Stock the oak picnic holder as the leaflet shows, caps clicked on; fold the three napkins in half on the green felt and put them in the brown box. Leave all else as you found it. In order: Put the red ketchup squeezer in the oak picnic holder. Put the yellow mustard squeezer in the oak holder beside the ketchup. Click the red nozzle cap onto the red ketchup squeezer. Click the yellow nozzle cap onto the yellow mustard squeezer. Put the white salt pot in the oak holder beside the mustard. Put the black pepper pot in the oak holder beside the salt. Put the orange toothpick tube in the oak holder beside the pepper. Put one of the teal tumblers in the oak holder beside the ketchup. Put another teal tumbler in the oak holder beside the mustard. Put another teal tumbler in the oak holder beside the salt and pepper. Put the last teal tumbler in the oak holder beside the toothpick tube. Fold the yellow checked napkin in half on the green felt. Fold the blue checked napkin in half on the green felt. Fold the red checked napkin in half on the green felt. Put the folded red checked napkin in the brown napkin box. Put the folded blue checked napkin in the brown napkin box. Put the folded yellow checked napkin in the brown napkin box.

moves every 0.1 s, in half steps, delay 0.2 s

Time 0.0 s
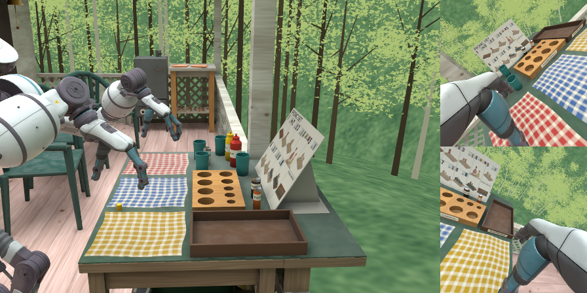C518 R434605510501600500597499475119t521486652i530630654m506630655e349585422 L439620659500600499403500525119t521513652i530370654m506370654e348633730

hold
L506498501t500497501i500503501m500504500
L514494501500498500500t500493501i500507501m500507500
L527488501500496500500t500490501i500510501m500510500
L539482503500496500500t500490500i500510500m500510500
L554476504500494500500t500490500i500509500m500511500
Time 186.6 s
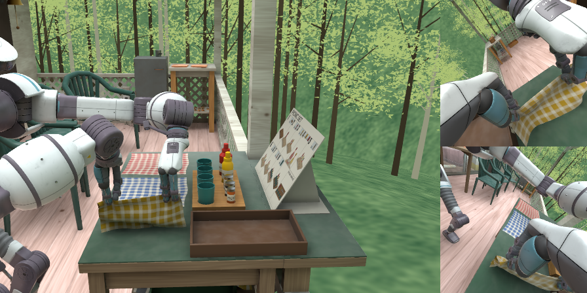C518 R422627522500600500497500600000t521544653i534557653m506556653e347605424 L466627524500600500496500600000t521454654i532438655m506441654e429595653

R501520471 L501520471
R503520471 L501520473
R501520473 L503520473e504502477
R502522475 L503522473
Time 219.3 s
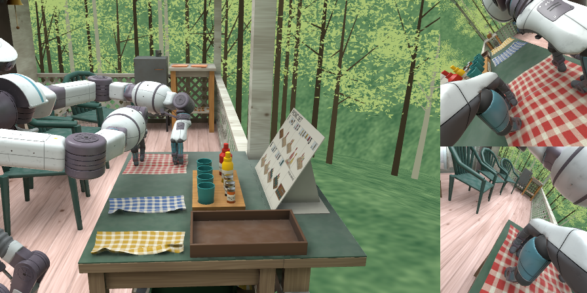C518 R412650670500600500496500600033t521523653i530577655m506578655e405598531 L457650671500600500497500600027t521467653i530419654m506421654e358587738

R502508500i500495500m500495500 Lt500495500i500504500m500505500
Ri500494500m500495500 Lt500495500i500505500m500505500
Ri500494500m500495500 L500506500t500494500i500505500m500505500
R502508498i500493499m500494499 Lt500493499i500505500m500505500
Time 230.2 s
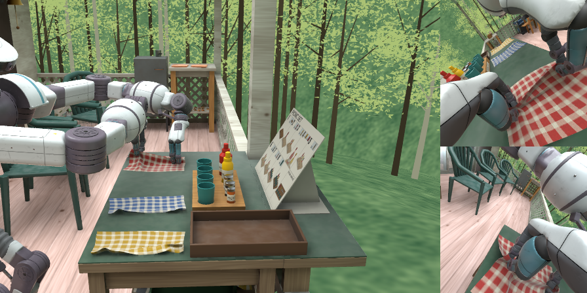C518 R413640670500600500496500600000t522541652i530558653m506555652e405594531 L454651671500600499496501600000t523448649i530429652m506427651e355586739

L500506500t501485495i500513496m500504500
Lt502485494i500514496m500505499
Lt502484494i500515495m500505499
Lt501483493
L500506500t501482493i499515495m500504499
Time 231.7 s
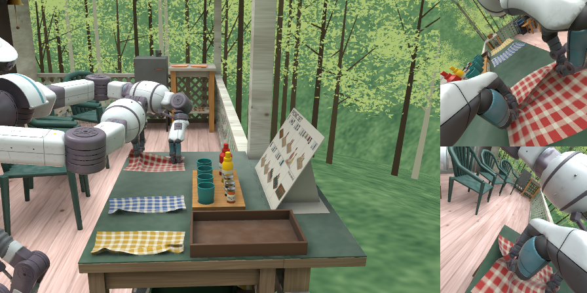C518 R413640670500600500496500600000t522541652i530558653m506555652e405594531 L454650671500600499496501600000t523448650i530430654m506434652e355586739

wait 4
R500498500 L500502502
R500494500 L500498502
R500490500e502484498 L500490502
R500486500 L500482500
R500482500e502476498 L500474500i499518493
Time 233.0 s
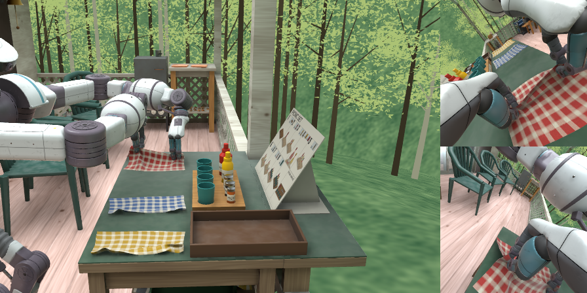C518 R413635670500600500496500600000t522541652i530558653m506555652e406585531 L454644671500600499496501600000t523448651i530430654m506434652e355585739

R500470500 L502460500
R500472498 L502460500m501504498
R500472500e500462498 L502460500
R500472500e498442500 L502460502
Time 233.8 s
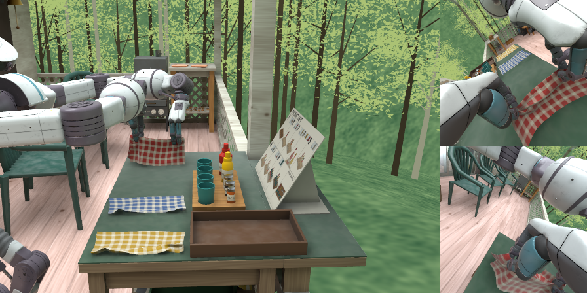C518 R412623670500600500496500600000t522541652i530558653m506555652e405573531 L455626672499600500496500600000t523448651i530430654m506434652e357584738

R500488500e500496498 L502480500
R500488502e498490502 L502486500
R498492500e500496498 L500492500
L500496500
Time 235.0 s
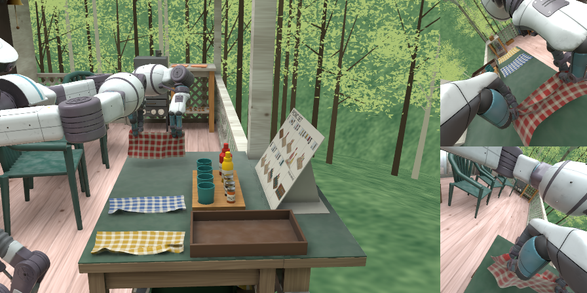C518 R412619669500600500496500600000t522541652i530558653m506555652e405571531 L455620672499600500496500600000t523448651i530430654m506434652e358584738

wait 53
R500504500 L500504500
R500508500 L500508500
R500516498 L500514500
R499520496 L500518498
R500524490 L501524496
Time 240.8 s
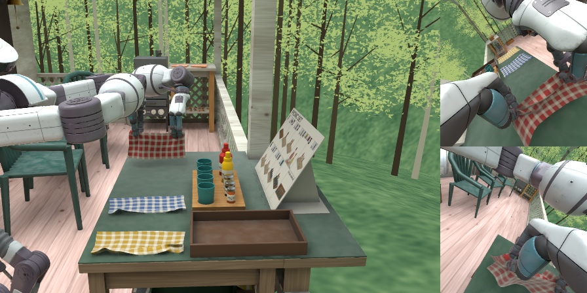C518 R412620669500600500496500600000t522541652i530558653m506555652e405572530 L455621671499600500496500600000t523448651i530429654m506434652e357584738

R501524482 L503528491
R501520473 L503526483
R503514469e500504467 L502518475
R502512467e500502465 L501512471
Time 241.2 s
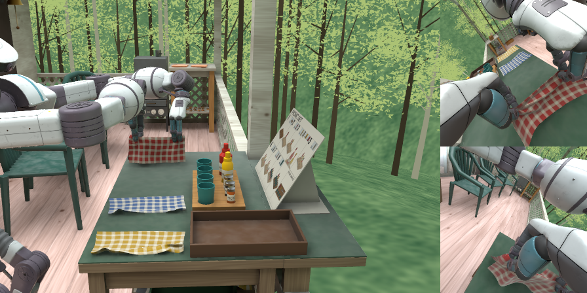C518 R413625667500600500496500600000t522541652i530558653m506555652e406575527 L456627670499600500496500600000t523448651i530429654m506434652e358585738

R502510467e499500470 L503510469
R502510467 L503510469
R502510467 L503510469
R500514467 L503512469
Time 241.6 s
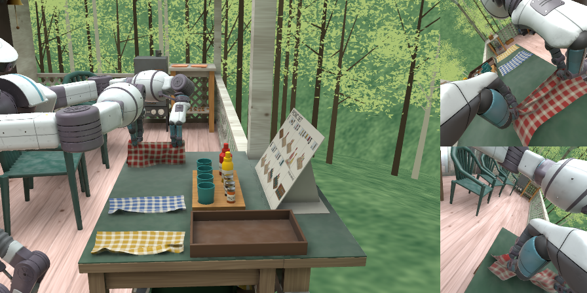C518 R413627660501600500496500600000t522541652i530558653m506555652e406575519 L456629664499600500496500600000t523448651i530429654m506434652e360585737

R502512467 L503510469
R502514467 L503510471
R501516469 L503512471
R501518471 L503514471
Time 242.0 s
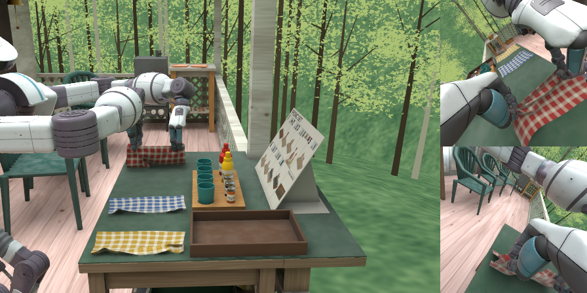C518 R414630652501600500496500600000t522541652i530558653m506555652e405578512 L457632657499600500496500600000t523448651i530429654m506434652e363587735

R501520471e497506474 L503516471
R501520473e497504474 L501516473
R503520473 L502518475
R501522473 L502518475
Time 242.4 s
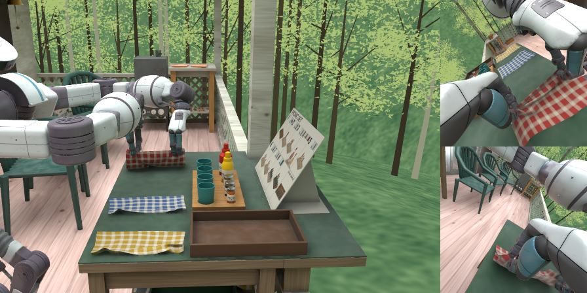C518 R414634646500600500496500600000t522541652i530558653m506555652e405580506 L457635651499600500496500600000t523448651i530429654m506434652e366590734

R501524473 L501520473
R501524473 L501522473
R502524475 L502522475500502498500
R502522475 L502520477e511502494
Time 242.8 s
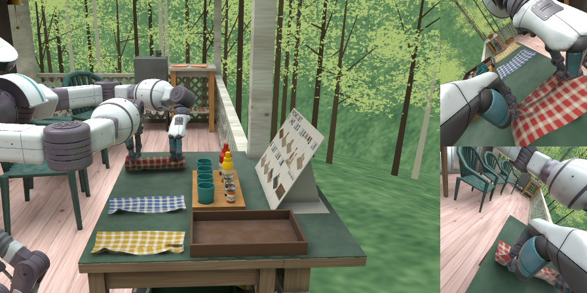C518 R414639640500600500496500600000t522541652i530558653m506555652e404583501 L457639645499600500496500600000t523448651i530429654m506434652e369592732

R502522475 L502520475
R502522475 L504520475
R502524475e494506477 L502520477
R500522480 L501518484
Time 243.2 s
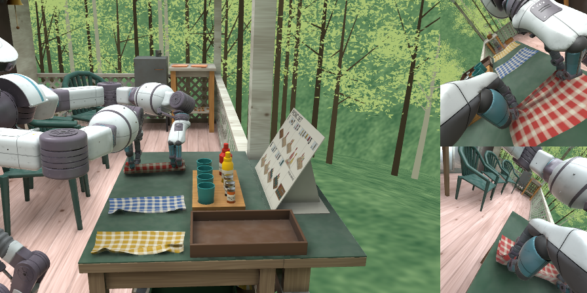C518 R415644635501600500496500600000t522541652i530558653m506555652e403586496 L458644640500600500497500600000t523448651i530429654m506434652e372593731

R499518486 L502516487
R499512492 L501512492
R499508496 L501508496
R500504498 L500504498
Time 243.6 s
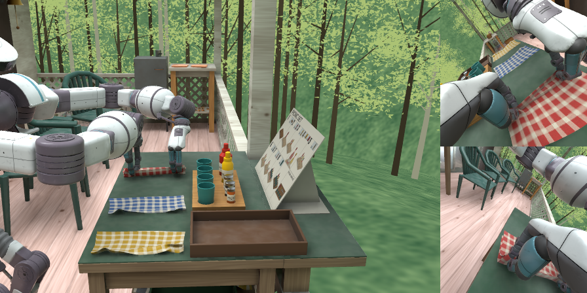C518 R415648631500600500496500600000t522541652i530558653m506555652e402588493 L458648636500600500497500600000t523448651i530429654m506434652e373594730

hold
hold
hold
hold
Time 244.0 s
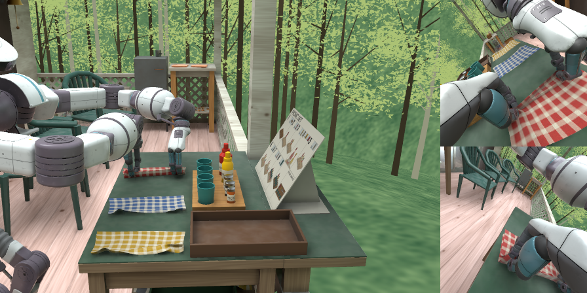C518 R415649631500600500496500600000t521541652i530558653m506555652e402588493 L458648636500600500497500600000t523448651i530429654m506434652e373594730

Rt503522493i499487494m501499499 Lt501482493i500516494m500502499
R500500498t501509498i500503500m500512502 L502500498t500497498i500504498m500493501
Rt500495501i500521502m500520502 Lt499515502i500490500m500484502
Rt500488502i500525501m500523502 Lt498521502i500485500m500484502
Rt500486502i500522500m500515500 Lt498521503i500485501m500487502
Rt500492501i500511500m500512501 Lt499510501i500493501m500494501
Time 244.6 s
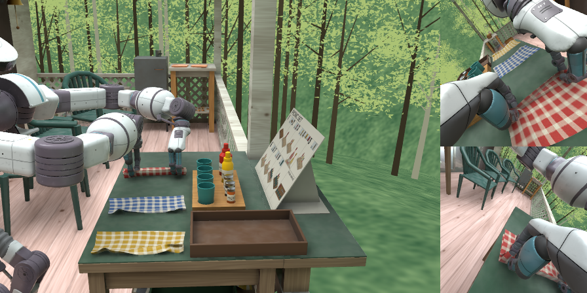C518 R415649630500600500496500600016t522538653i530575655m506574654e402588492 L458648636500600500497500600018t522459652i530421654m506420654e373595730

Rt500498500i500503500
hold
Rm500501500
hold
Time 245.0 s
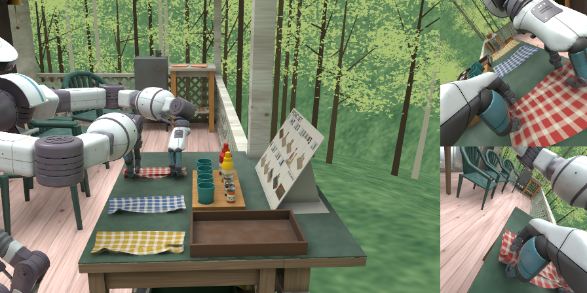C518 R415649630500600500496500600034t522531653i530585655m506585655e402588492 L458648636500600500497500600035t521470653i530414655m506415655e373595730

R502500498
R501500496 L499500496
R501500494 L499500494
R501500494 L501500492
R501500492 L501500492
R499500492 L501500494
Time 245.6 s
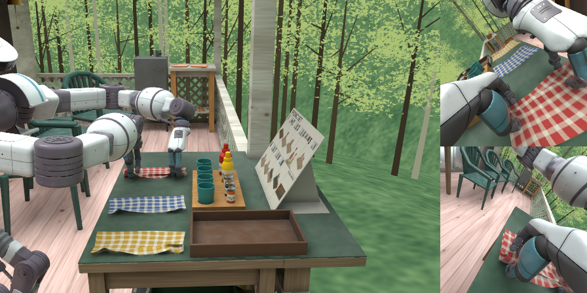C518 R415649629500600500496500600034t522531653i530585655m506585655e401588491 L458648635500600500497500600035t521470653i530414655m506415655e374595729

R501500492 L501500492
R500500490 L501500486
R501500486 L501500482
R501500484 L502500479
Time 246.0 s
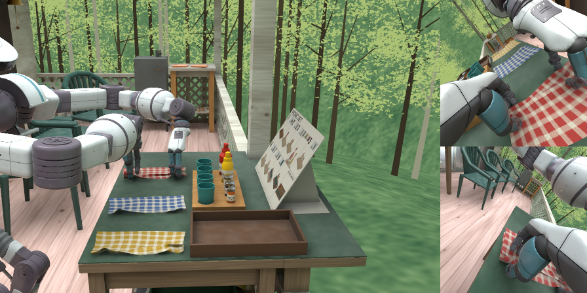C518 R415649628500600500496500600034t522531653i530585655m506585655e401588489 L458648633500600500497500600035t521470653i530414655m506415655e375595729

R501500484 L502500477
R501500484 L502500475
R501500484 L502500477
R501500484 L502498479
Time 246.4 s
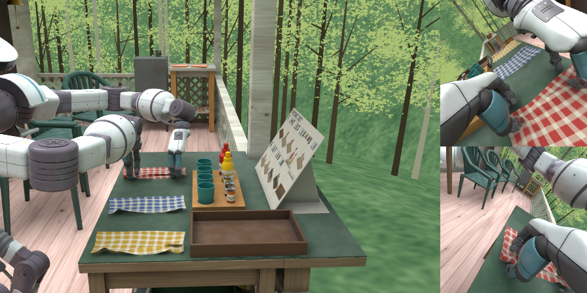C518 R415649624500600500496500600034t522531653i530585655m506585655e400589486 L459648628500600500497500600035t521470653i530414655m506415655e378597727

R501498486 L500498480
R502496487e496492487 L501496482
R500492490 L502490487
R501484494 L501484492
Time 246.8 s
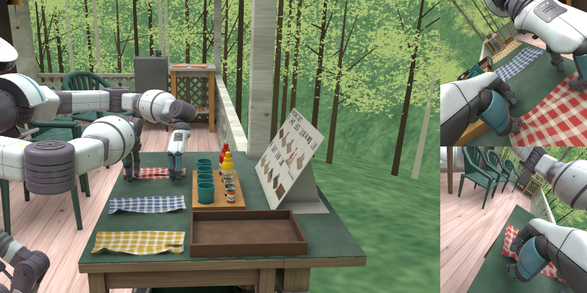C518 R416648621500600500496500600034t522531653i530585655m506585655e399589483 L459648624500600500497500600035t521470653i530414655m506415655e380598725

R500476498 L501478496
R500468498 L500470498
R500468498 L500468500
R500472500 L500472500
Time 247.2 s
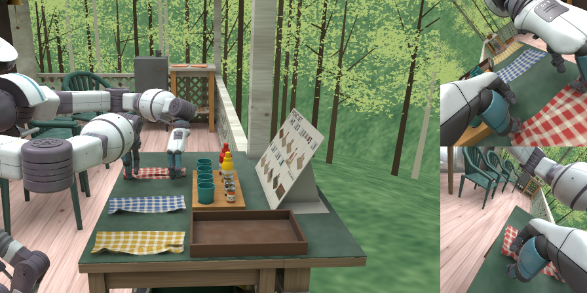C518 R416644620500600500496500600034t522531653i530585655m506585655e398586482 L459644622500600500497500600035t521470653i530414655m506415655e381597724

R500482502 L500480500
hold
hold
hold
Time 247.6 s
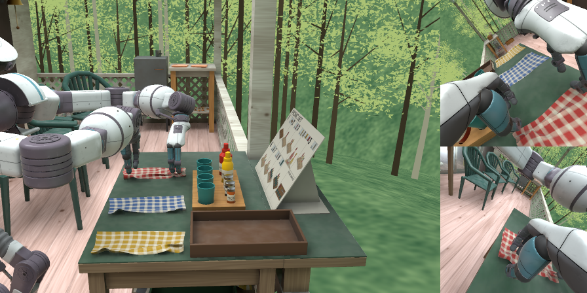C518 R416639620500600500496500600034t522531653i530585655m506585655e398584482 L459639622500600500497500600035t521470653i530414655m506415655e382596724

R501500504t500502500i500499500m500499500 L501500504500498500500t500498500i500502500m500501500
R499500508t500506499i500496499m500498499e503494508 L500500512t501494499i500504499m500502499
R499502516500498500500t500502500i500499500m500499500e506496513 L500502520500498500500t500498500i500502500m500501500e486488511
R498504523502496500500t500499500e508504521 L499504529
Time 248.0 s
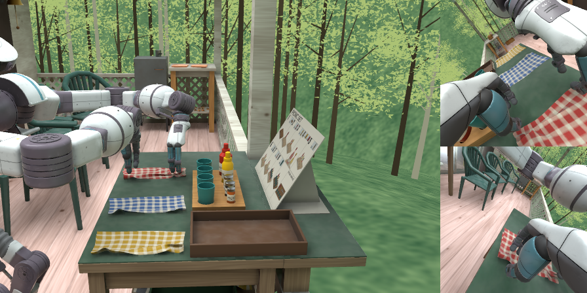C518 R416639621500600500496500600031t522533653i530584654m506584654e399584483 L459639623500600500496500600031t521467653i530416655m506415654e381596725

R496510525e508510523 L500506533502496500500i500499500
R498518523502498500500e506514519 L498512533t500501500
R501524514e502516512 L499520527502496500500
R499528506500498500500e501516506 L499528516
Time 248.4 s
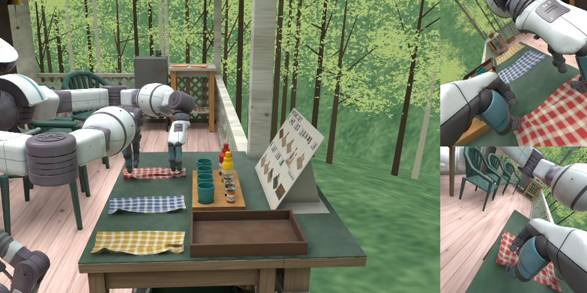C518 R415642626500600501494499600031t521532653i530584655m506584655e400585487 L459640630500600501494499600031t521467653i530417654m506416655e377594728

R498528502e501518504 L499532506
R500524500e500514500 L500530502
R500518500e500508498 L500522500
R500512500e500506498 L500514500
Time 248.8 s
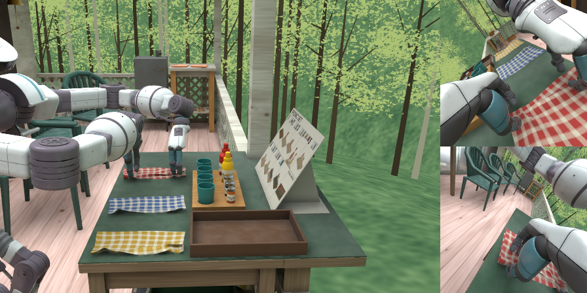C518 R415647626500600501493499600032t521532653i530584655m506584655e400589488 L459647632500600501493499600031t521468653i530416654m506416655e375595729

R500504500e500502500 L500506500
Re500500498 L500502500
hold
hold
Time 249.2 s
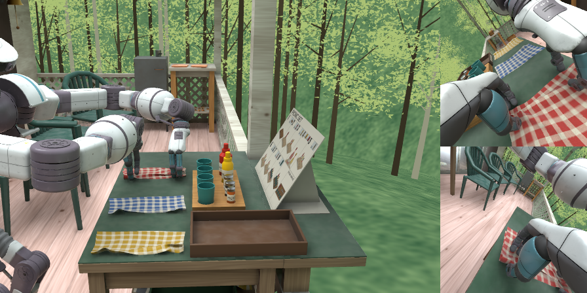C518 R415649626500600501493499600032t521532653i530584655m506584655e400590488 L459649632500600501493499600031t521468653i530416654m506416655e375595729

R500502500 L500500500
R500504500 L500504500
R500506500 L500506500
R500506502 L500506500
R500506502 L500504500
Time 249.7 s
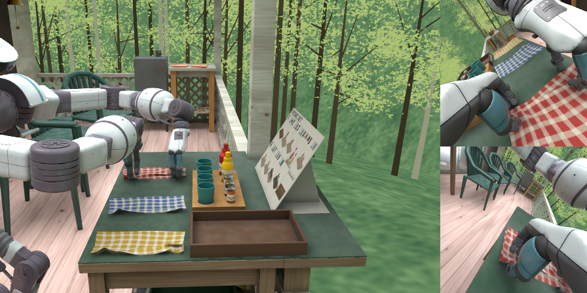C518 R415650626500600501493499600032t521532653i530584655m506584655e400590488 L459649632500600501493499600031t521468653i530416654m506416655e375595729

R500506500 L500504500
R500506498 L500506500
L500506500
R500506500 L500506502
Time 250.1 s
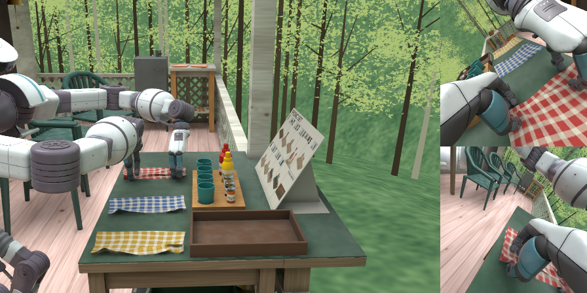C518 R415650626500600501493499600031t521532653i530584655m506584655e400590489 L459650632500600501493499600031t521468653i530417654m506416655e375596729

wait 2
Rm500499500 Li500500501m499501500
L500506500
Rt500500501i500499500 Li500499501
hold
R500506502t500502500i500497500m500496500 L501508504t500497500i500504500m501503500
R501506504t500506500i500495500m500495500 L499508506t500496500i500506500m501505500
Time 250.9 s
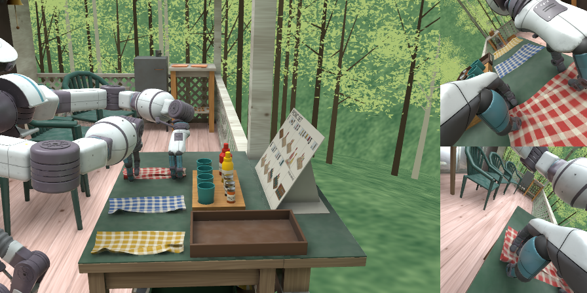C518 R415650626500600501493499600030t521533653i530583655m506583655e400590489 L459650632500600501493499600030t521467653i530417655m505417654e375596729

R501506508i500495500m500495500 L499508508m500505500
R500506510i500495500m500495500 L500508512t500497500i500507499m500505500
R500508510t500507499i500495500m500495500 L500508512t500497500i500507499m500505500
R501506508t501507499i500495500m500495500 L500506512i500506500m500505500
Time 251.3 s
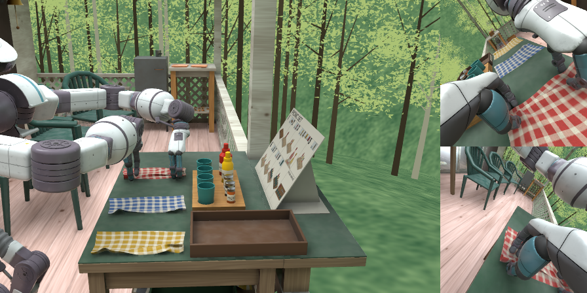C518 R415650628500600500493500600022t521535654i530578655m506577655e401590490 L459650633500600501493499600021t522463653i530422655m506422655e374595729

R501506508t501508499i500495500m500495500 L500506510t500497500i500505500m500505500
R502506510i500495500m500495500 L500508510t500497500i500506500m500505500
R502506510t500505500i500494500m500495500 L500508510t500496500i500507499m500505500
R501506508t500505500i500494500m500495500 L500508510i500507500m500505500
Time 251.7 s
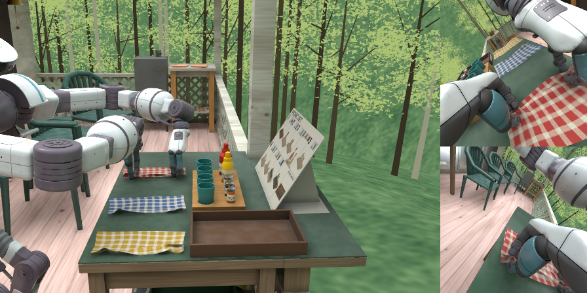C518 R415650629500600501493499600010t521541653i530571655m506571655e401590491 L459650634500600501493499600011t522460653i530427655m506429655e373595730

R501506506t500506500i500494500m500495500 L499506508t500496501i500507500m500505500
R501506506t500508499i500494499m500494499 Lt499496500i500507499m500506499
Rt500508499i500494499m500494500 L501508504t499495500i500507498m500506500
Rt500509499 Lt500494500
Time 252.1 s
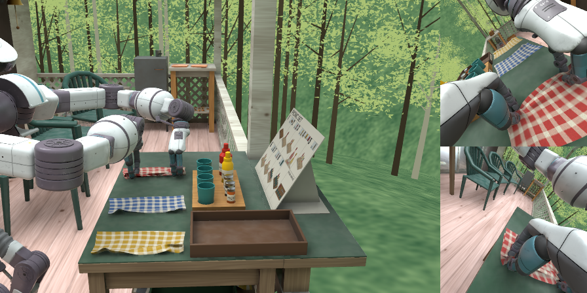C518 R415650630500600501493500600001t521543654i530565655m506565655e402590493 L459650636500600501492499600001t522456654i530434656m506435655e373595730

Rt501510497i499495498m500498498 Lt500497499i500503499m500501499
Rt502522493i499487495m500493496 Lt501486496i499510497m500505498
Rt504533487i498480491m501489494 Lt502476491i499518493m501509496
Rt504535486i498477490 Lt504468487i498523490m501511494
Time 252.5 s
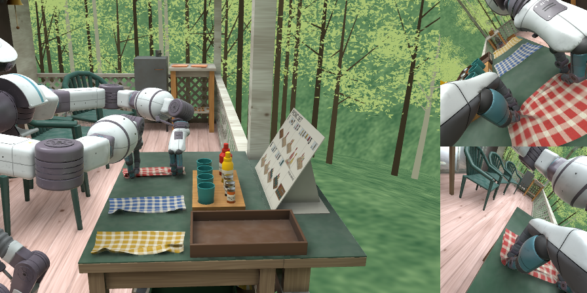C518 R415650631500600501493499600000t521545654i530563655m506563655e402591493 L459650636500600501493499600000t521455654i530436655m506437655e373595730

Ri497479491 Lm501510494
Rm501489494 Lt503468487
hold
hold
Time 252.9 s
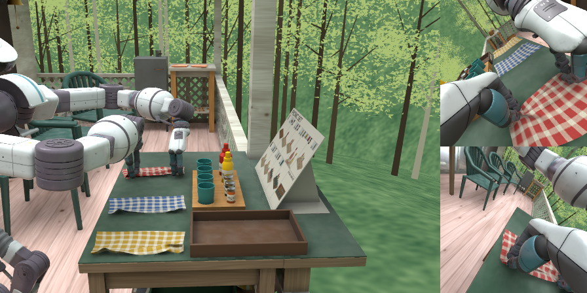C518 R415650631500600501493499600000t518546654i529561654m506562655e402591493 L459650636500600501492499600000t522453654i532437655m506441653e373595730

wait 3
R502504500 L500506502
R500500502 L500504502
R500494502 L500498502
R500488502 L498492502
R502482502 L498484500
R500478502 L500480502m501508496
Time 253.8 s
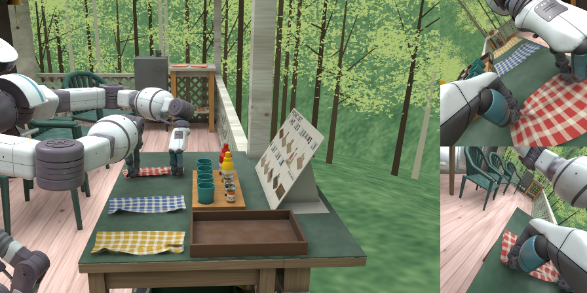C518 R415649631500600501493499600000t518546654i529561654m506563655e402590493 L459649636500600501493499600000t522450653i532440654m506441653e373594730

R500478502 L500478502
R500480502 L500478502
R500480502 L500480502
R500482502 L500484502
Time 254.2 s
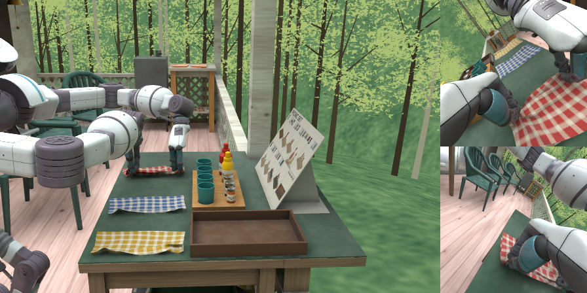C518 R415645631500600501493499600000t518546654i529561654m506563655e402588493 L458644637500600501493499600000t522449653i532440654m506441653e372593730

R500488502e500488502 L500488500
R500494502e500492500 L500492500
Re500496500
hold
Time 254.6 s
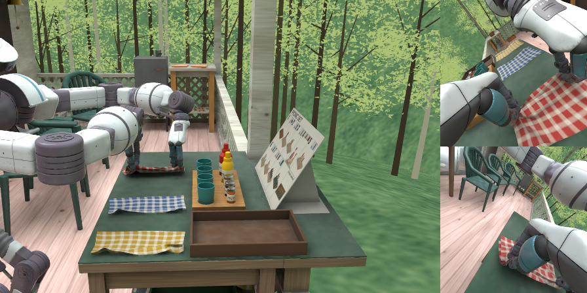C518 R415641632500600501493499600000t518546654i529561654m506563655e402586493 L458641637500600501493499600000t522449653i532440654m506441653e372593730

hold
hold
R500496500 L500496500
R500490500 L500490502
R500482502 L500482502
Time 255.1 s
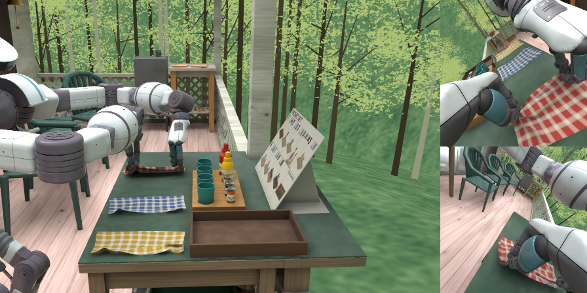C518 R415641632500600501493499600000t518546654i529561654m506563655e402586494 L459641637500600501493499600000t522449653i532440654m506441653e372593730

R500476502 L498476502
R501468504 L498468502
R499460504 L501460504
R499452506e501470504 L501452504
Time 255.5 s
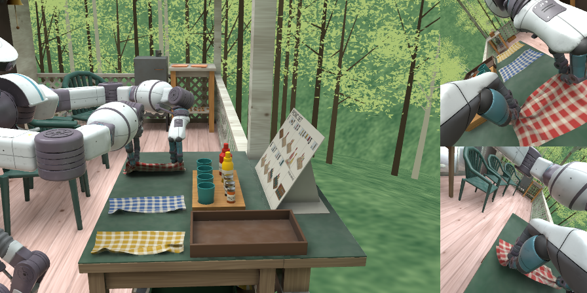C518 R415636632500600501493499600000t518546654i529561654m506563655e402584494 L458636638500600501493499600000t522449653i532440654m506441653e372592731

R499446506e501466506 L501446504
R499438504e501466506 L501436504
R500432502e498464502 L500432500e513486494
R502430489e495464493 L501432486500500502500e522486488
